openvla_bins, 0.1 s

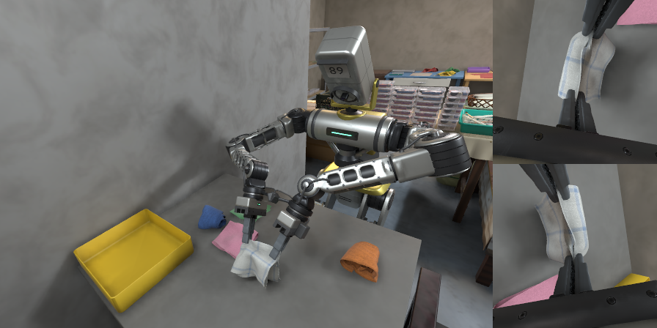R 2 225 718, -15 98 -16, -54 -22 -81, 3. L 79 247 658, -46 88 6, 54 23 81, 3. Base. Camera 637, -8 -89 -45

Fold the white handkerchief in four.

130 129 131 128 128 128 8 130 128 131 128 128 128 8 128 128 128
